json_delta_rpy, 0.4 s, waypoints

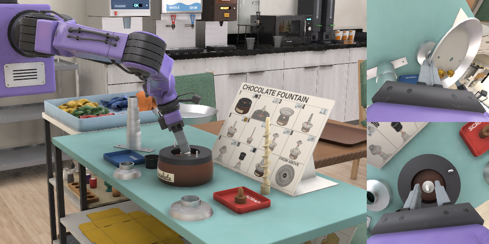R 493 -259 104, 30 -16 -94, -48 -88 0, 36. L 608 63 154, 11 -53 -84, 17 -82 54, 3. Base. Camera -310 -1543 537, 51 83 -23, 85 -53 0

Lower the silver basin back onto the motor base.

{"right": {"position": {"x": -19.2, "y": 13.6, "z": 63.9}, "rotation": {"roll": 0.1, "pitch": 0.0, "yaw": 0.5}}, "left": {"position": {"x": -0.6, "y": 0.0, "z": 2.2}, "rotation": {"roll": -1.0, "pitch": -0.2, "yaw": 0.0}, "grip": 0.00}}
